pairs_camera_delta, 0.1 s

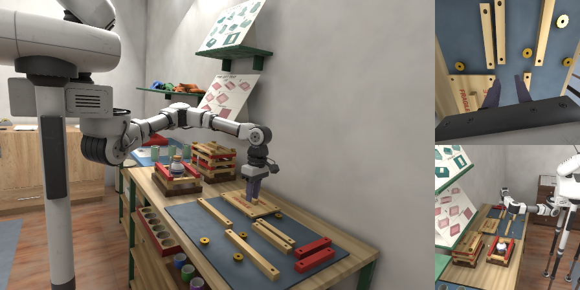R 125 186 875, -9 97 22, -69 10 -72, 30. Base. Camera 490, 9 -97 -21

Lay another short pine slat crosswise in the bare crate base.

position x=+36 y=+25 z=-36 rotation rx=-0.5 ry=+6.1 rz=+1.4 | base forward=+0 left=+0 turn_left=+0.0
